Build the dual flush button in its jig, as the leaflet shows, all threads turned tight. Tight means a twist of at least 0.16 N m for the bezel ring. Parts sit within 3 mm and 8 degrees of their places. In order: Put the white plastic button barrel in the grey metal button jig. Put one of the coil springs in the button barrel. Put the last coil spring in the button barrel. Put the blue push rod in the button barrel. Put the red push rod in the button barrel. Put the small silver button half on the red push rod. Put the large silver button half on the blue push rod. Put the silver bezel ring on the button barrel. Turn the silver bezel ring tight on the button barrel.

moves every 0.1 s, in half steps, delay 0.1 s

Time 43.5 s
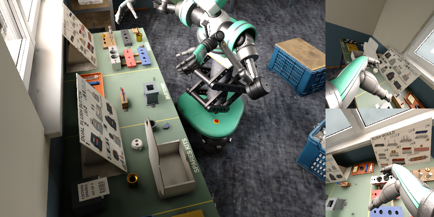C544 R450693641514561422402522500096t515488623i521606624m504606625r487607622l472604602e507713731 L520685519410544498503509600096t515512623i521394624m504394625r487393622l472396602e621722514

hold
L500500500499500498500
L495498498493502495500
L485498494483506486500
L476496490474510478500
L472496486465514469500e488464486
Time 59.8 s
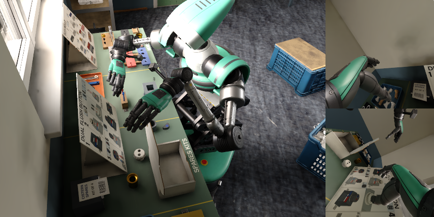C544 R450701485467581452531461413066t515506624i524587626m507588625r490540566l479539560e449712601 L479666405454579460545560566096t515512623i521394624m504394625r487393622l472396602e564707421

R552514388528480484500
R552532388533480481500
R549552395534480479500
R542574403536482478500
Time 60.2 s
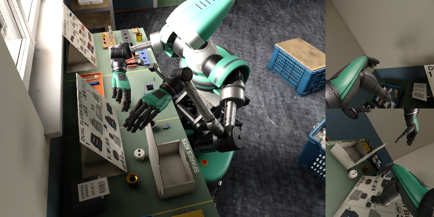C544 R460704464483592466540475412066t515506624i524587626m507588625r490540566l479539560e447708572 L479666405454579460545560566096t515512623i521394624m504394625r487393622l472396602e564707421

R538588412536482478500
R535596419536484478500
R532598422533486477500
R528596436529488482500e559484409
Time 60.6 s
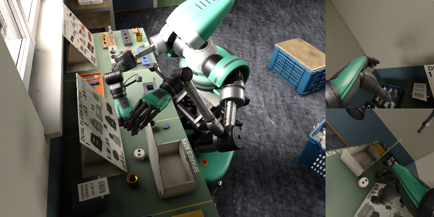C544 R468721446501600490549491413066t515506624i524587626m507588625r490540566l479539560e455706548 L479666405454579460545560566096t515512623i521394624m504394625r487393622l472396602e564707421

R524592452522490486500e550476430
R511576475512496493500e528484464
R505560493e507500492
R500534500
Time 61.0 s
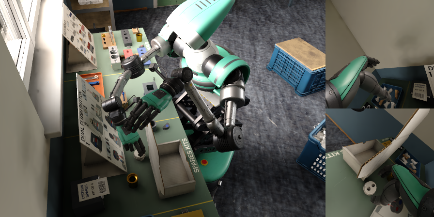C544 R474741437511599508555501416066t515506624i524587626m507588625r490540566l479539560e465703533 L479666405454579460545560566096t515512623i521394624m504394625r487393622l472396602e564707421

hold
hold
hold
hold
hold
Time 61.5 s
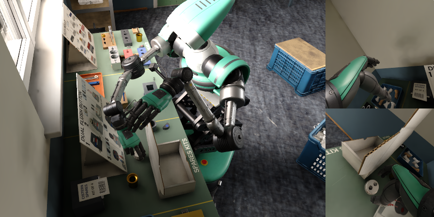C544 R474743437511599508554500416066t515506624i524587626m507588625r490540566l479539560e465703534 L479666405454579460545560566096t515512623i521394624m504394625r487393622l472396602e564707421

R505510504t500501500e493502508
R509520509499500498500t500510500i500496500m499496500r500500499l500500499e487502514
R509526509t500503500i500499500m500498500r499500500l501500500e489502513
R506522503t500507500i500497500m500496500r499500500e495502507
R504520503t500497500i500499500m500499500r500500501e497502504
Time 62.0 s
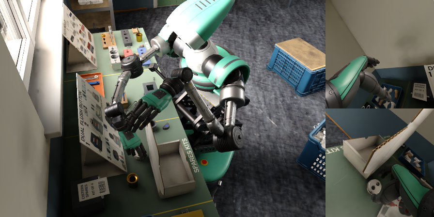C544 R475748438512599507554500416059t515512624i524585626m506585625r490540566l479539559e463704536 L479666405454579460545560566096t515512623i521394624m504394625r487393622l472396602e564707421

R504520503e497502504
hold
hold
hold
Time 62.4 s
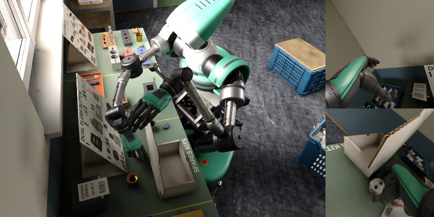C544 R476751438512599507554500416060t515510624i524584626m506584625r490540566l479539560e463704536 L479666405454579460545560566096t515512623i521394624m504394625r487393622l472396602e564707421

hold
R500500500
Rt500505500i500496500m500495500
hold
Rt500505500i500495500m500495500
Rt500504500i500495500m500495500
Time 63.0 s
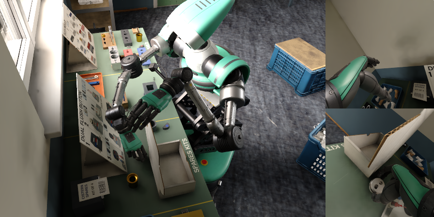C544 R476751438512599507554500416051t515514624i524580626m506580625r490540566l479539560e463704536 L479666405454579460545560566096t515512623i521394624m504394625r487393622l472396602e564707421

Rt500504500i500495500m500495500
Rt500504500i500495500m500495500
Rt500504500i500494500m500498500
Rt500499500i500494500m500500499
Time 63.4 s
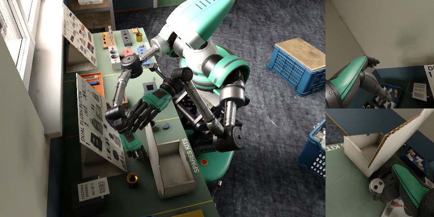C544 R476751438512599507554500416044t515516625i524575626m506576626r490540566l479539560e463704536 L479666405454579460545560566096t515512623i521394624m504394625r487393622l472396602e564707421

Ri500497500
Rt500510499i499496499m500495499r500500499l500500499
Rt501522496i499492498m500490498r500500497l500500497
Rt502529493i499488497m500487497
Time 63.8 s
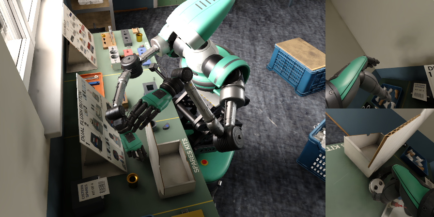C544 R476751438512599507554500416042t515516625i524572626m506574625r490540566l479539559e463704536 L479666405454579460545560566096t515512623i521394624m504394625r487393622l472396602e564707421

Rr500500497l501500497
Ri498486497m499486496r500500497l501500497
R501490502m499485496r500500497
R501470502r500500497l500500498
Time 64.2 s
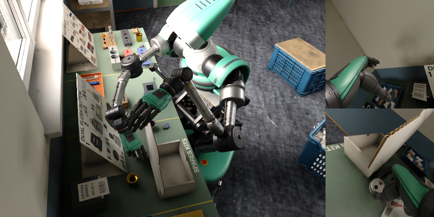C544 R476750438512599508554500416040t515519624i524572626m506575625r490540561l479539555e463704536 L479666405454579460545560566096t515512623i521394624m504394625r487393622l472396602e564707421

R492448514493496504500r500500497l500500498
R476434539482488505500
R460432568473480508500m500485495r500501498l500501498
R452434591466476512500e435502617
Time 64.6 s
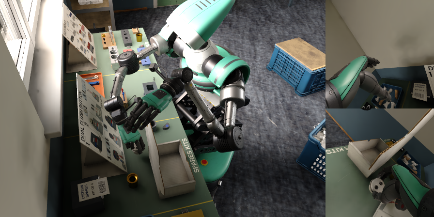C544 R473740443509600500559495419040t515518624i523572626m506574626r490540559l479539553e458702541 L479666405454579460545560566096t515512623i521394624m504394625r487393622l472396602e564707421

R454436606462474519500e442500634
R461436614465476524500r499501499l500501499
R472438617467476528500
R482446620470476533500
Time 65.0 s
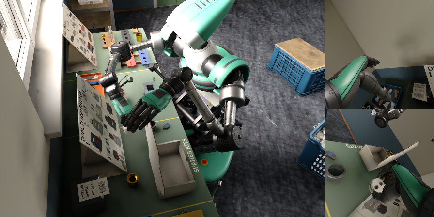C544 R464727463497597476573486433040t515518624i523572626m506574626r490541557l478541552e447702567 L479666405454579460545560566096t515512623i521394624m504394625r487393622l472396602e564707421

R492456621473476538500t503526494r500501499l500501499
R501468624478476542500e507486636
R508480612485478538500
R510488591490482531500
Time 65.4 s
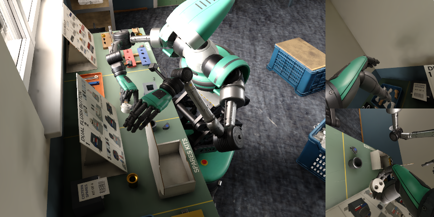C544 R462719489475586455586498449040t515518624i523572626m506574626r490542556l478542551e447700601 L479666405454579460545560566096t515512623i521394624m504394625r487393622l472396602e564707421

R507494558495488519500
R503498526499494510500
hold
R500500500
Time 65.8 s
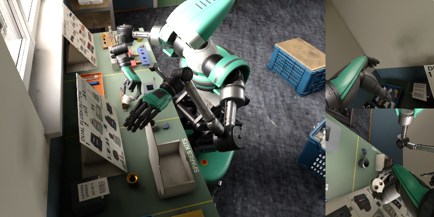C544 R463718497470582451589505454040t515518624i523572626m506574626r490542556l478542551e449699608 L479666405454579460545560566096t515512623i521394624m504394625r487393622l472396602e564707421

hold
B497499497
B488497490
B475495480
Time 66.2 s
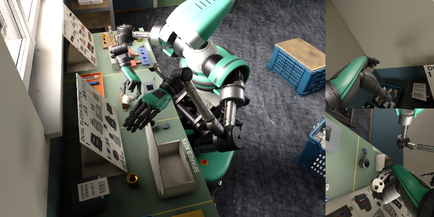C544 R463718497470582452588505453040t515518624i523572626m506574626r490542556l478542551e449699609 L478666405454579460546560566096t515512623i521394624m504394625r487393622l472396602e564707422

B462492469
B450490459
B442489452
B436489448
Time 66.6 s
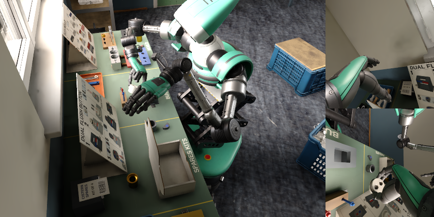C544 R472718524464582455583505444040t515518624i523572626m506574626r490542556l478542551e471699636 L477666431450579466553560560096t515512623i521394624m504394625r487393622l472396602e564707437

B435488446
B435488447
B440489450
B447490456
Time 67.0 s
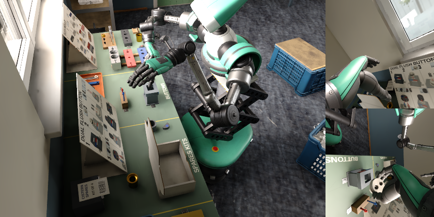C544 R487718553459582460574505433040t515518624i523572626m506574626r490542556l478542551e497699661 L480666460446579472560560553096t515512623i521394624m504394625r487393622l472396602e566707452

B457491463
B468493473
B481496484
hold
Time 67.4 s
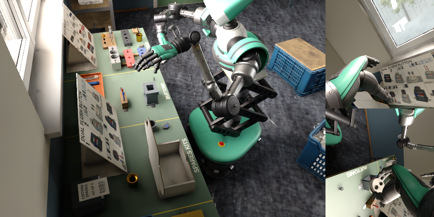C544 R500718573455582464568505427040t515518624i523572626m506574626r490542556l478542551e523699681 L484665481443579478565560547096t515512623i521394624m504394625r487393622l472396602e569707466

hold
hold
hold
Rt502526494m500485494r500501500
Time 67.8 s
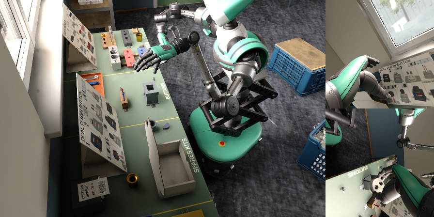C544 R499718572455582465567505426040t515518624i523572626m506574626r490542556l478542551e525699682 L483666480443579478565560547096t515512623i521394624m504394625r487393622l472396602e569707467

hold
hold
hold
hold
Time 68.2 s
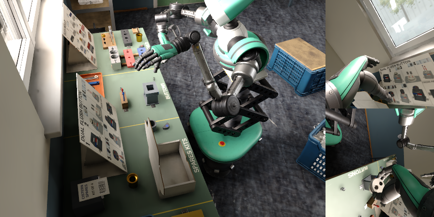C544 R500718573455582465567505426040t515518624i523572626m506574625r490543556l478542551e525699682 L484666481443579478565560547096t515512623i521394624m504394625r487393622l472396602e569707467

hold
R487498468507498487500
R470498434512498473500
R457498403520496459500
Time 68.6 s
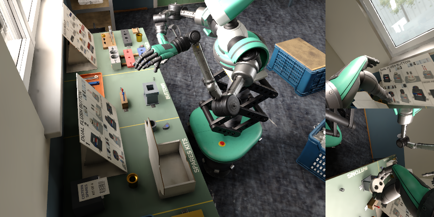C544 R498718569460585466568503427040t515518625i523572626m506574625r490543556l478542551e523700680 L484665481443579478565560547096t515512623i521394624m504394625r487393622l472396602e569707467

R452502394524496452500
R457504398525496451500
R461506410526498453500
R466516423524498457500
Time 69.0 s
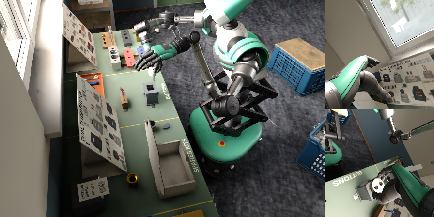C544 R490719550491598482570493428040t515518625i523572626m506574625r490543556l478542551e509698649 L484666481443579478565560547096t515512623i521394624m504394625r487393622l472396602e569707467

R470528434520498461500
R478540453516498471500
R488546475
R494540494e504506486
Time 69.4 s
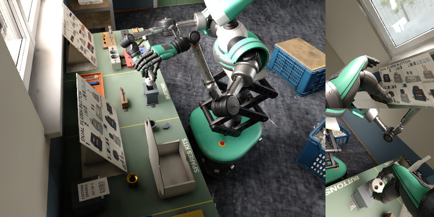C544 R486725538517598496568485428040t515518625i523572626m506574625r490543556l478542551e509695620 L484666481443579478565560547096t515512623i521394624m504394625r487393622l472396602e569707467

R497522504
hold
hold
hold
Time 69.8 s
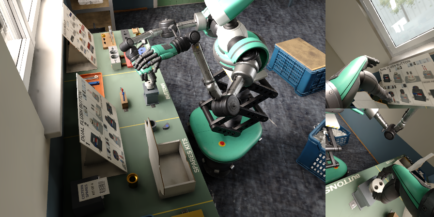C544 R485729538516599495568485428040t515518625i523572626m506574625r490543556l478542551e510696619 L484666481443579478565560547096t515512623i521394624m504394625r487393622l472396602e569707467

hold
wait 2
R502500499502500499500
R503500496503500496500
R503502494505498493500
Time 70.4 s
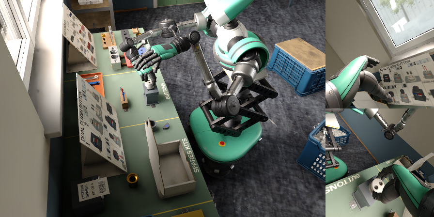C544 R485729538517599496568486428040t515518625i523572626m506574625r490543556l478542551e510696618 L484666481443579478565560547096t515512623i521394624m504394625r487393622l472396602e569707467

R502504495
R501506497
R498506501
Ri499488497m500485494
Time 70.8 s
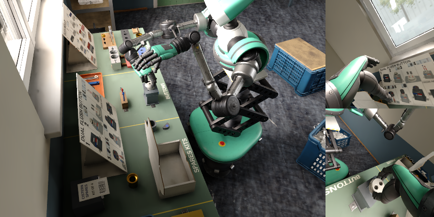C544 R486730537520598498568485428040t515518625i523571626m506574625r490543556l478542551e511696615 L484666481443579478565560547096t515512623i521394624m504394625r487393622l472396602e569707467

R497502502
R497500504
R499500503503500505500
R504502500507500512500
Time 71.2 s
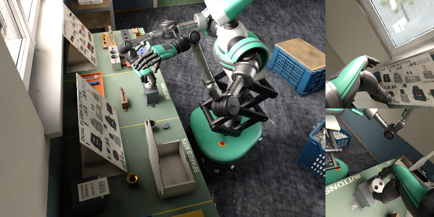C544 R485731537519598499568486428040t515518625i524572626m506574625r490543556l478542551e511696615 L484666481443579478565560547096t515512623i521394624m504394625r487393622l472396602e569707467

R505502497507500517500
R506502499507500517500
R506504499505500513500
R503506498503500510500
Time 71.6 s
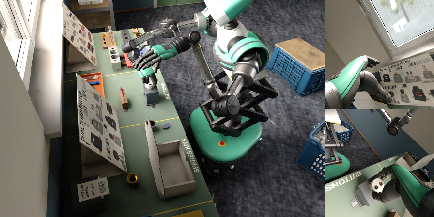C544 R486732537508600503569497428040t515518625i524572626m506574625r490543556l478542551e510695617 L484666481443579478565560547096t515512623i521394624m504394625r487393622l472396602e569707467

R503508498503500505500
R502508499
R502508499
R502508499
